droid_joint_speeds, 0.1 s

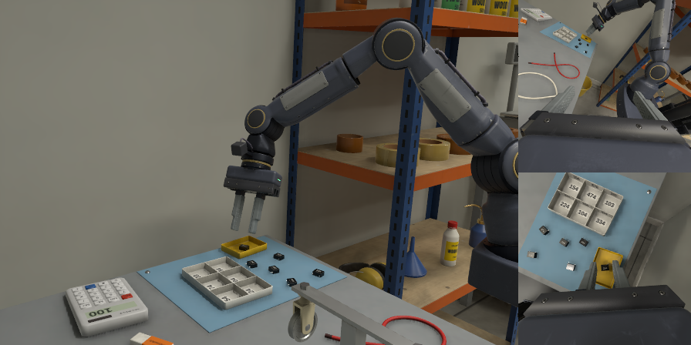R joints 39 31 -28 78 37 56 81, 404 -609 54, 42 13 -90, 29 -96 0, 28. L joints -2 27 -1 97 44 81 85, 408 40 221, -29 -87 -40, -91 12 40, 110. Torso joints 496. Camera 1115 14 414, -75 -62 -25, -64 77 2

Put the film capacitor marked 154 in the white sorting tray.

[0.00, 0.00, 0.00, 0.00, 0.00, 0.00, 0.00, 0.74, 0.00, 0.00, 0.00, 0.00, 0.00, 0.00, 0.00, 0.00, 0.000]
